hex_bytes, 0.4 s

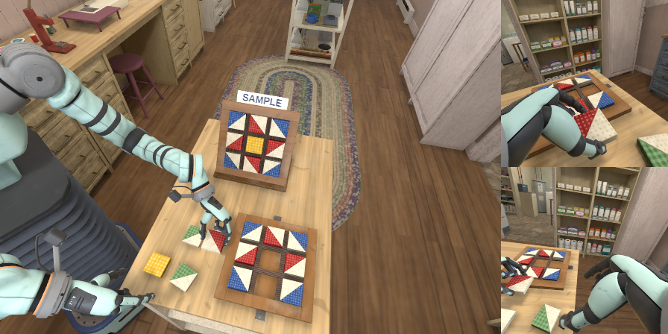R -209 521 128, 33 81 48, 83 -1 -56, 45, tips 13 0 105, 13 79 105, 6 36 62. L -78 636 271, -15 80 -58, -97 0 24, 33, tips 12 -8 105, 13 -69 105, 6 -38 53. Base. Camera 705, 2 77 64, 100 -3 0

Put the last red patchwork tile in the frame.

80080080080080080070C8008008008008008008008008009643B99128167FA7E2C7C800800800800800800800800800800800800
